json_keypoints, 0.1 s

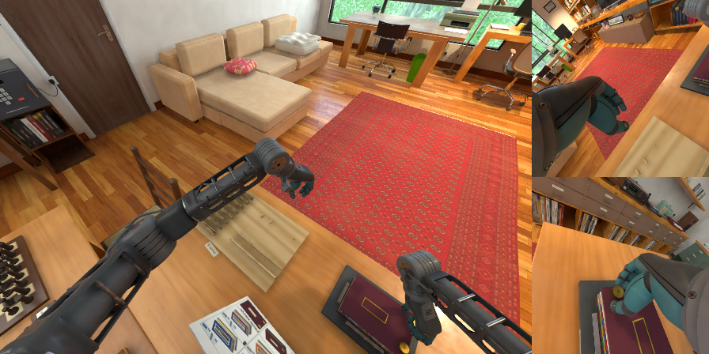R 464 -355 72, 1 0 -100, -81 -59 -1, 32, tips 15 24 124, 24 70 125, 6 70 125, -10 40 66. L 646 73 280, -2 3 -100, -73 69 3, 20, tips 15 -29 125, 24 -64 126, 6 -65 125, -10 -41 66. Base. Camera 233 28 818, 62 24 -75, 36 -93 0
{"right": {"points": [463.1, -354.9, 192.3, 484.8, -339.4, 72.5, 443.0, -369.9, 72.1], "thumb": [15.3, 23.5, 123.7], "index": [23.8, 70.2, 125.1], "middle": [6.2, 70.3, 124.8], "ring": [-9.8, 39.9, 65.5]}, "left": {"points": [648.1, 69.4, 400.3, 631.0, 86.4, 281.0, 660.4, 58.7, 279.7], "thumb": [14.6, -29.1, 124.7], "index": [23.6, -64.4, 125.6], "middle": [6.2, -64.6, 125.3], "ring": [-9.9, -40.5, 65.8]}, "base": [0.0, 0.0, 0.000]}

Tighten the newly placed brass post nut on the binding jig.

{"right": {"points": [463.8, -356.7, 192.3, 484.3, -342.2, 72.5, 445.0, -370.8, 72.1], "thumb": [15.3, 23.5, 124.7], "index": [22.8, 70.2, 125.1], "middle": [6.3, 70.3, 125.8], "ring": [-9.8, 39.9, 66.5]}, "left": {"thumb": [14.6, -29.2, 124.7], "ring": [-9.9, -40.5, 65.9]}}
